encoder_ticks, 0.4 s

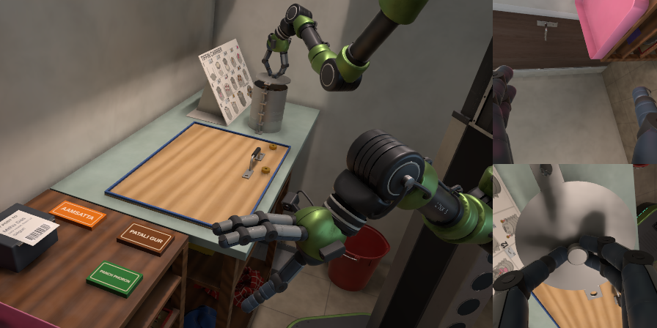R joints 80 28 88 22 -84 148, 221 -788 231, -1 4 -100, -72 69 4, 13, tips 0 -15 144, 12 13 146, -12 16 146. L joints 11 -6 129 0 -92 0, 566 316 294, 92 19 -34, -33 -6 -94, 126, tips 0 75 145, 12 -74 147, -12 -74 147. Torso joints 718. Base. Camera 672 670 663, -22 -84 -49, -97 19 12
2960,2363,3045,2301,1089,3731,13,0,-15,144,12,13,146,-12,16,146,2177,1979,3511,2047,1000,2047,126,0,75,145,12,-74,147,-12,-74,147,718,0,0,2048

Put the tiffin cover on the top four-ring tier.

2953,2370,3031,2298,1097,3735,0,0,3,136,12,-2,139,-12,-2,138,2177,1979,3511,2048,1000,2047,126,0,75,145,12,-74,147,-12,-74,147,718,0,0,2048
